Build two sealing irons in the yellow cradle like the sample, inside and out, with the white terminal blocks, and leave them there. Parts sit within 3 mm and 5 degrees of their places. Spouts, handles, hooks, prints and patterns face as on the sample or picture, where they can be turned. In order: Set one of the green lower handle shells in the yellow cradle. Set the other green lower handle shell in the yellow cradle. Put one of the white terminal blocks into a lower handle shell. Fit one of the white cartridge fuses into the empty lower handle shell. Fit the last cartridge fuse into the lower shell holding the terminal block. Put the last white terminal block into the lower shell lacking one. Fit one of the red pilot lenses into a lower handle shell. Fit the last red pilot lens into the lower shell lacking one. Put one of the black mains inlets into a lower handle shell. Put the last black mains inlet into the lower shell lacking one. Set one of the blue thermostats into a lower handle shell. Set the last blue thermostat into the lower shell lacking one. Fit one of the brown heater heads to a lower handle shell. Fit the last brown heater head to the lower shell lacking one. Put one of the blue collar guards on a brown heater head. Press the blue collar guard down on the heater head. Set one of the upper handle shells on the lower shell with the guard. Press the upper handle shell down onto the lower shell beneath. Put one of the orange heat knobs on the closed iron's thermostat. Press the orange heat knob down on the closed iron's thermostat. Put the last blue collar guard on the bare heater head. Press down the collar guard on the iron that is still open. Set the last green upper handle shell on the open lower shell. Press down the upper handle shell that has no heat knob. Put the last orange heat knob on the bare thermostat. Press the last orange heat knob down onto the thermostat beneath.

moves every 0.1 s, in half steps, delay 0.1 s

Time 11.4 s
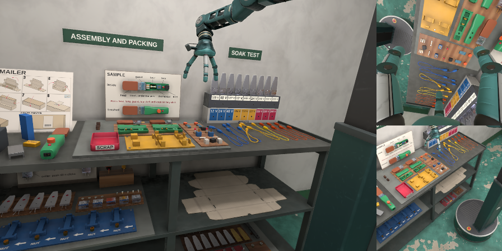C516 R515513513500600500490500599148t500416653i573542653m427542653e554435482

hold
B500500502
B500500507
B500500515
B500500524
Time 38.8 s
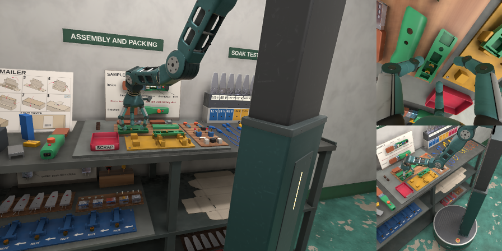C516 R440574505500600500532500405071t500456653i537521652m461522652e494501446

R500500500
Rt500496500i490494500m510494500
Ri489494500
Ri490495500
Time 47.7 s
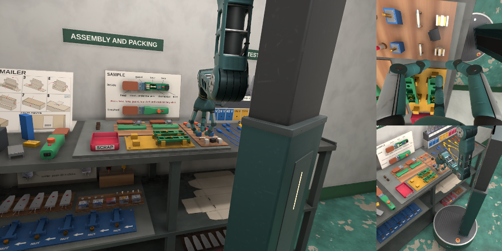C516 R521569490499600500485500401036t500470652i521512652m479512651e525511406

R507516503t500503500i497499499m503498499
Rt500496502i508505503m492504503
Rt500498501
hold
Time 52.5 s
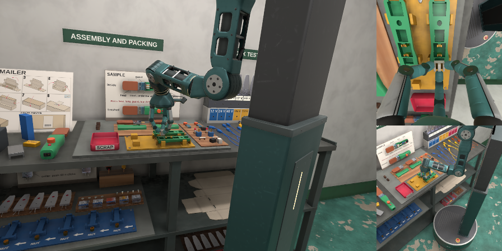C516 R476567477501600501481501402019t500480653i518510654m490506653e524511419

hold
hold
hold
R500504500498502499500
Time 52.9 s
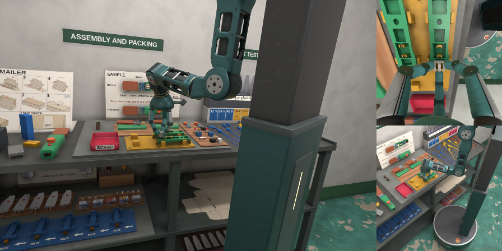C516 R476568477501600501481501402019t500480653i518510654m490506653e524511419

R500508500495502498500
R500512500
R500514500
R500514500
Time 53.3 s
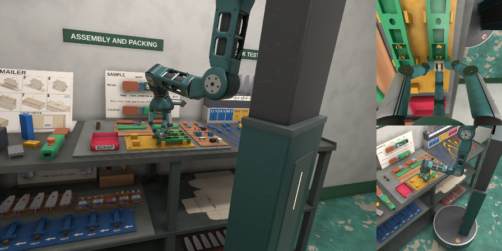C516 R476570477502600498480499402019t500480653i518510654m490506653e523511419

R500512500
R500508500
hold
hold
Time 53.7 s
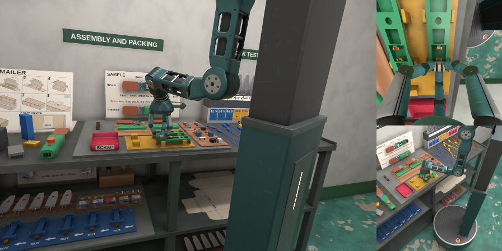C516 R476572477502600498480499402019t500480653i518510654m490506653e523511419

Rt500493500i504503500m498501500
Rt500488499i507504500m496502500
Rt500486499i510506500m495503500
Rt500495500i504503500m498501500
Rt500503501i499499500m501500500
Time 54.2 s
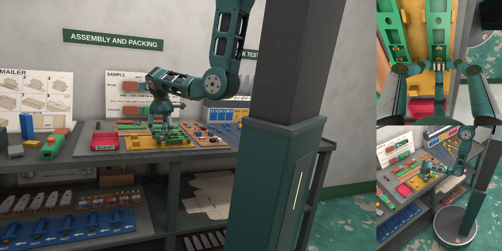C516 R476572477502600498480499402036t500467652i525515653m487508653e523511419

Rt500507501i496498500
Ri497498499
Rt500503500
Rt500504499
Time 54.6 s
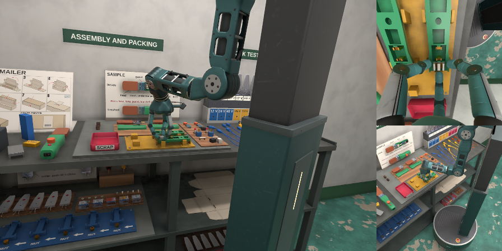C516 R476572477502600498480499402029t500472653i522513653m488507653e523511419

R500500500t500505498
Rt500506498
Rt500501500
R500498500t500498501
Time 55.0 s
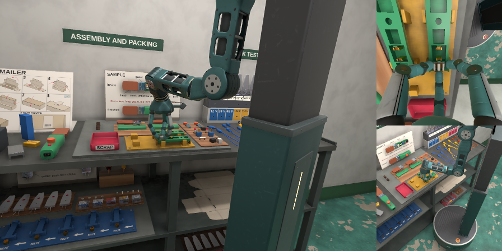C516 R476572477502600498480499402025t500478651i522513652m488507653e523511419

R500486500t500497501
R505474502500502500500
R525468513500512500500m500500499
R550470525500526500500
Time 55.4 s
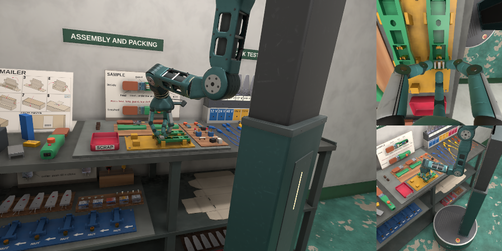C516 R477569477502600498479499402027t500475652i522513652m488507653e523511419

R571478537500538500500
R586486543503544499500
R590492547503548499500
R593498546501548498500
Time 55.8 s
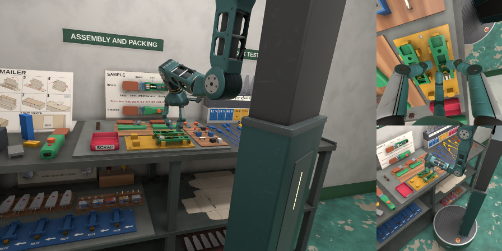C516 R492564485501600499453499412026t500475652i522513652m488507652e524511419

R590500547501548498500
R590504547503548499500
R592506548503546499500
R593510546501544498500
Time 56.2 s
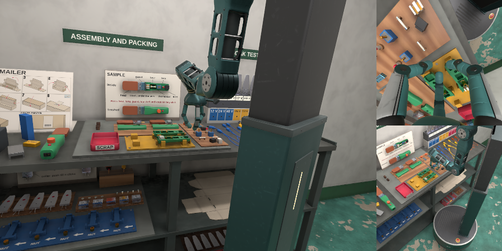C516 R511565495500600499425499434027t500475652i522513652m488507652e523511422

R592514548501542498500
R590518547503540499500
R580524543503534499500
R564528533501526498500
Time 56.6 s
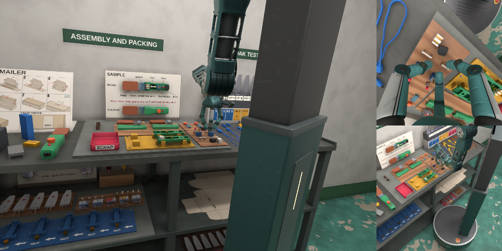C516 R531568505499600500409499459027t500475652i522513652m488507652e522511431

R538528522501516498500
R516524509
R504514502
hold
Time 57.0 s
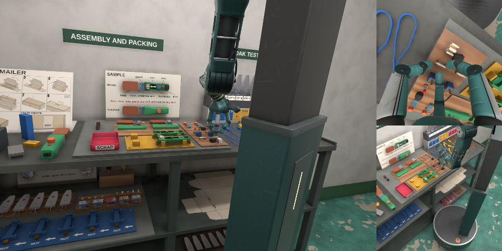C516 R538574508500600500405500468027t500475652i522513652m488507652e523509437

hold
Rt500505500i492495500m498501500
hold
hold
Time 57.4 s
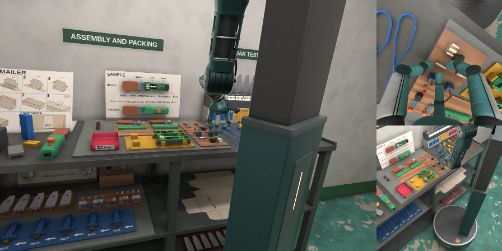C516 R538574508500600500405500468023t500478652i519511653m487507652e523509437

hold
hold
hold
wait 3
R500510500
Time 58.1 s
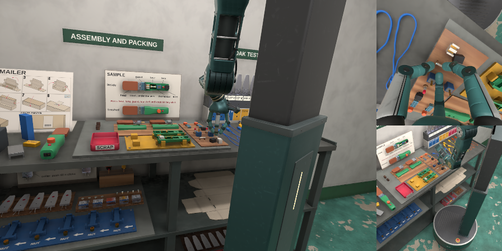C516 R538574508500600500405500468018t500480652i514508652m486508652e523509437

R500520500
R500526500
R500524500
R500514500
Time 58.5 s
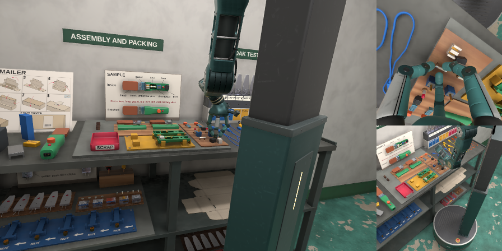C516 R538578508500600500405500468018t500480652i514508652m486508652e523509438

hold
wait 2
Ri495497500m505497500
hold
hold
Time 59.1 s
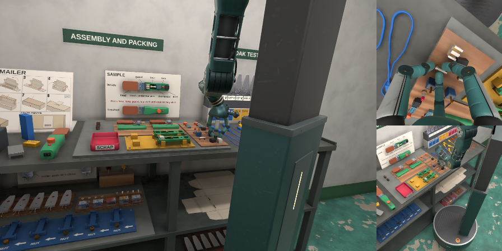C516 R538579508500600500405500468014t500480652i511506653m489506652e523509438

Rm502499500
Ri498499500m502499500
Ri497498499m503498500
Ri496498499
Ri496497498m504498499
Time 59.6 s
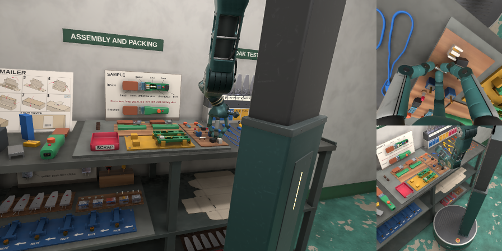C516 R538579508500600500405500468012t500480652i510506653m491505653e523509438

Ri495497497m504498497
hold
hold
hold
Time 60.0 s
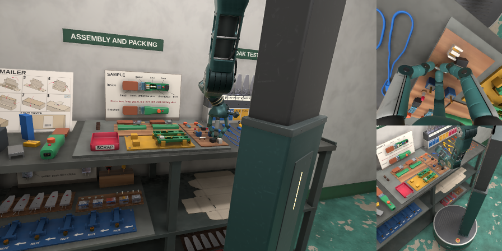C516 R538579508500600500405500468011t500480652i509505653m491505653e523509438

R500486500
R494472499
R467462496
R439458490
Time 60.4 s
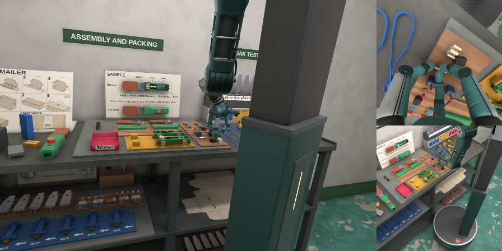C516 R537575508500600500405500468011t500480652i508505652m491505653e523509437

R415462488
R403468487
R395476485
R393480484
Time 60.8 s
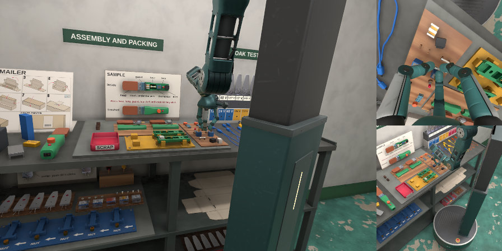C516 R519568506501600500405501468011t500480652i508505652m491505653e519509436

R393486484
R394490483
R393496484
R396502483
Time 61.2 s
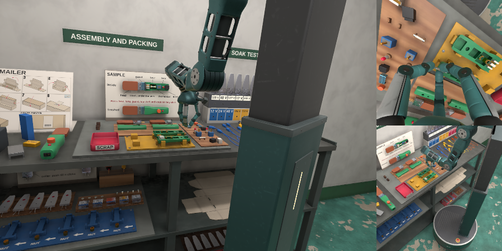C516 R499565503501600501405501468011t500480652i508505652m491505653e513508438

R412512486
R432520489
R460526495
R486524498
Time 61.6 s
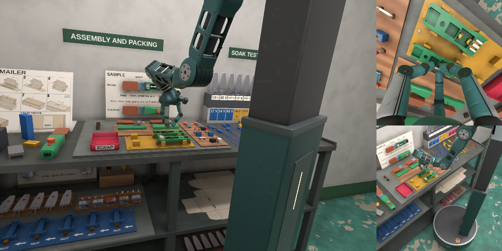C516 R480567499501600500405501468011t500480652i508505652m491505653e505506442

R500516500499502502500
hold
R500500500
hold
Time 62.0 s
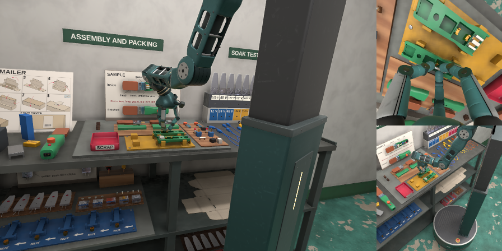C516 R478571499500600500405500469011t500480652i508505652m491505653e503505443

hold
R500506500499500502500
R500510500498502504500
R503510499
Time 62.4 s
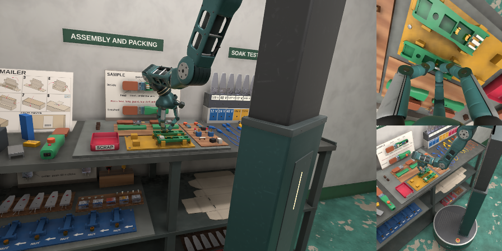C516 R478572499499600499405498469011t500480652i508505652m491505653e504505444

R502506501
R500504500
hold
hold
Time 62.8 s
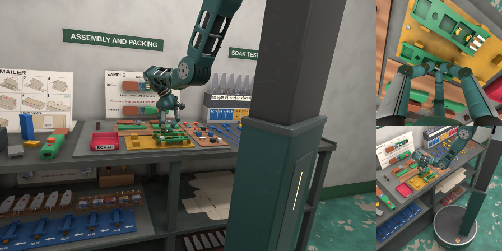C516 R478572499498600499405498470012t500480652i509505653m491505653e504505444

Ri501500500m501500500
hold
Rt500499500m499500500
Rt500498500i501500500m498501500
Rt500497500i502501500m498501500
Rt500496500i503501500m497502500
Ri508505500m492505500
Rt500499500m493504500
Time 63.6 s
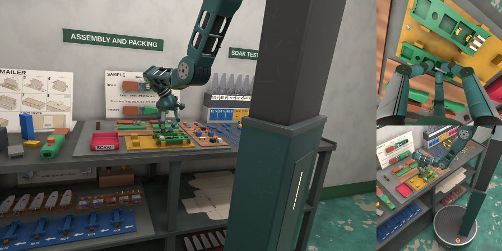C516 R478573499498600499405498470018t500476652i512507652m488507653e504505444

Rt500502500
Rt500503500m496502500
Rm497502500
Rm498501500
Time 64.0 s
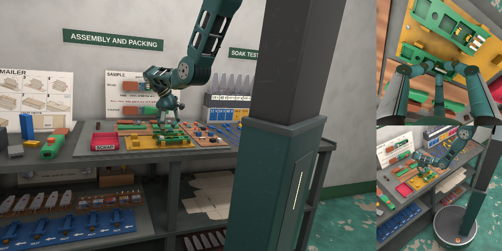C516 R478573499498600499405498470026t500478652i518510652m482511652e504505444

R500496500m500500501
R500490500m501500500
R500486500
R500486500
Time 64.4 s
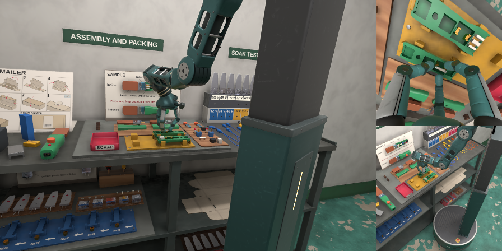C516 R478571499498600499405498470027t500478652i518510652m481511653e504505444

R501488498
hold
hold
hold
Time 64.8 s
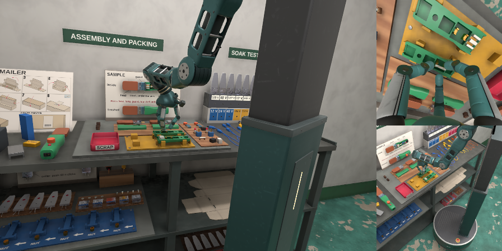C516 R478569499498600499405498470026t500478652i518510652m481511652e504505443

R500500500500490500500t500505500i496498500m504498500
R498500499500476500500
R496500498501462498500t500505500i496497500m504498500
R495500496503452499500t500505500i496497500m504498500
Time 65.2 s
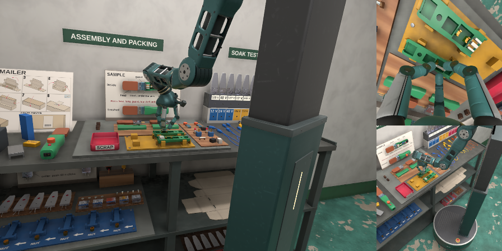C516 R478569499499600499409498459019t500483652i515509653m484509652e505506442

R498502495503450499500t500505500i496497500m504498500
R497500497501454498500t500505500i495497500m504498500
R496500498501464498500t500505500i495497500m504498500
R498502499502476501500t500505500i495497500m504498500
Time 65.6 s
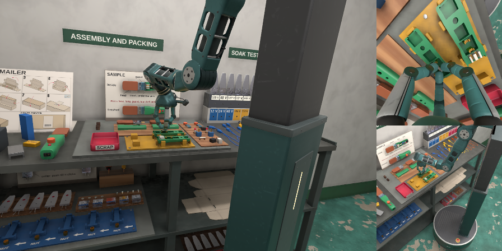C516 R477569498500600500430500429006t500490653i509505653m489506653e508508436

R500506500500488500500t500505500i495497500m504497500
R500508500t500505500i496497500m505497500
R500512500i496498499m505497500
R501516498t500507496i490494494m508495495
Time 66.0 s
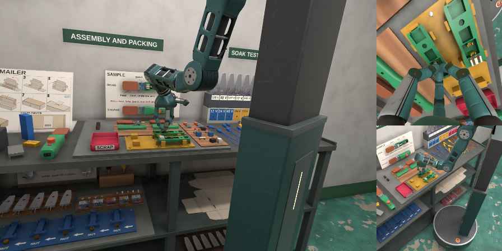C516 R477570498500600500434500425000t500493654i507504654m492504653e509508436

R501520498t500517490i479488485m519489487
R501526498t500527481i466481470m531482473
R499526497t500530479i463479465m534480468
R499530497
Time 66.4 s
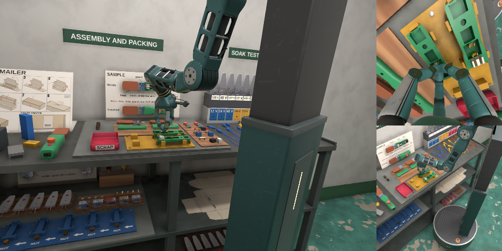C516 R477571499500600501434501425000t500495652i506503653m494503652e509508436

R499530497497500501500
hold
R497520497
R498510495
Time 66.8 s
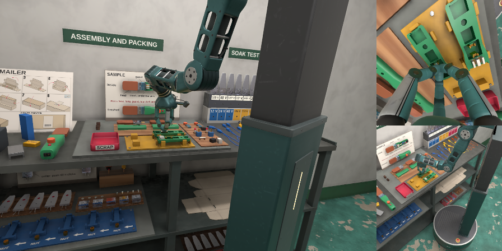C516 R477571499500600502434501425000t500495652i506503653m494503652e509508436

R499498497
R499488497
R499484497
R501486498
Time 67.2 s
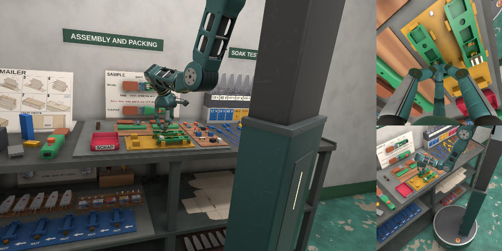C516 R477570498500600500434500425000t500494652i505503653m494503652e509509435

hold
R500498500
hold
Rt500527481i467481469m531482472
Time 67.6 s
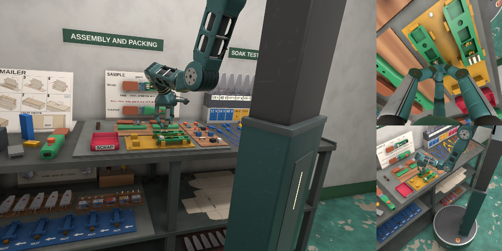C516 R477568498500600500434500425000t500494652i505503653m494503652e509508435

R503500499t500523484i471483474m527485477
R515498500500504500500t500513489i481489483m517490485
R533498504500510500500t500494497i501501495m498501496
R562496508500520500500t500481500i516509500m484509501
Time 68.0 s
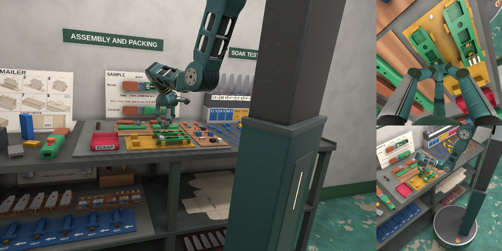C516 R480568498500600500431500427000t500493650i506504651m494504650e511509435

R587496511500528500500t500481502i517510502m483510503
R602496513500532500500i514508503m487508503
R607498511500534500500t500496501i506503501
R607502511501536498500m499501500
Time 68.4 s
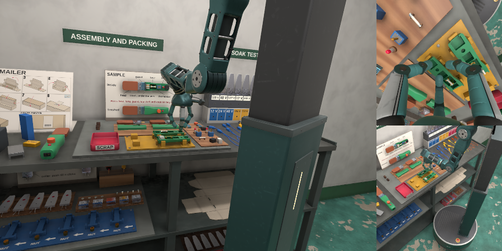C516 R498567501499600500419499441034t500474652i522513653m478512653e515510433

R604508512501536498500t500501500
R594516512501532498500i499500500
R575524510499526497500
R546528505499516497500t500501500m501499500
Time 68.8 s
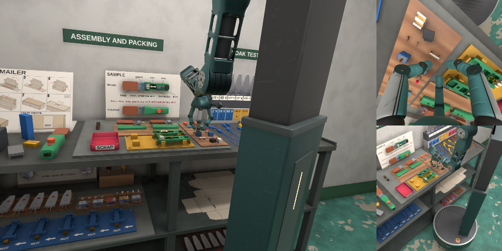C516 R518570503499600500407499463035t500475652i522513653m478513653e520510432

R519524502501508498500i499499500
R504516500t500501500
hold
hold
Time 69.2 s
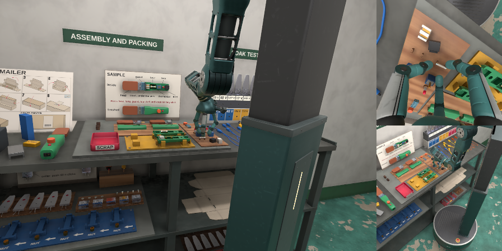C516 R523574503500600500405500468032t500476652i521512653m479512653e521510434

hold
R500510500
R498520499
R498524499
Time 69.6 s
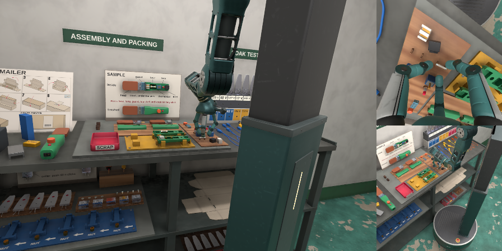C516 R523576503500600500405500468032t500476652i521512653m479512653e521510434

R499520502
R500512500
hold
hold
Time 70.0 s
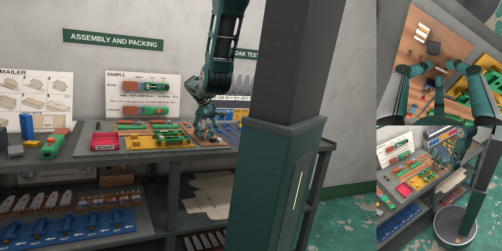C516 R522579503500600500405500468032t500476652i521512653m479512653e520510434

R500500500
Ri491495500m509495500
Ri492495501m508495501
Ri491495500m508495501
Ri493496499m507496499
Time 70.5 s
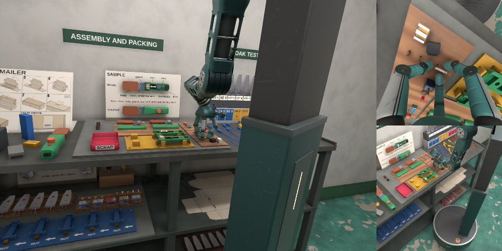C516 R522579503500600500405500468024t500476652i515509654m484509653e520510434

hold
hold
Rm502499499
Ri498499499m504498499
